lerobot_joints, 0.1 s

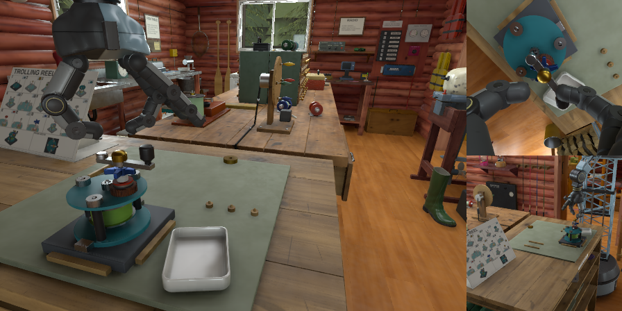R joints -26 74 -39 81 57 46 98, 818 20 1101, 0 0 -100, -68 -74 1, 31, tips 0 -30 157, 30 125 157, 0 25 160, -30 125 157. Torso joints 937. Camera 551 377 1223, 21 -91 -35, -97 -23 1
{"j1.pos": -25.6, "j2.pos": 74.0, "j3.pos": -39.0, "j4.pos": 81.3, "j5.pos": 57.0, "j6.pos": 45.9, "j7.pos": 98.3, "grip.pos": 20, "thumb_x.pos": 0.0, "thumb_y.pos": -29.7, "thumb_z.pos": 157.4, "index_x.pos": 30.3, "index_y.pos": 124.7, "index_z.pos": 156.8, "middle_x.pos": 0.0, "middle_y.pos": 24.6, "middle_z.pos": 160.2, "ring_x.pos": -30.3, "ring_y.pos": 124.7, "ring_z.pos": 156.8, "t1.pos": 937.0}

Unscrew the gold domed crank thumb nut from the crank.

{"j1.pos": -25.9, "j2.pos": 74.3, "j3.pos": -39.2, "j4.pos": 81.6, "j5.pos": 57.9, "j6.pos": 45.8, "j7.pos": 101.7, "grip.pos": 18, "thumb_x.pos": 0.0, "thumb_y.pos": -27.7, "thumb_z.pos": 158.4, "index_x.pos": 30.3, "index_y.pos": 124.7, "index_z.pos": 157.8, "middle_x.pos": 0.0, "middle_y.pos": 24.6, "middle_z.pos": 159.2, "ring_x.pos": -30.3, "ring_y.pos": 124.7, "ring_z.pos": 157.8, "t1.pos": 937.0}
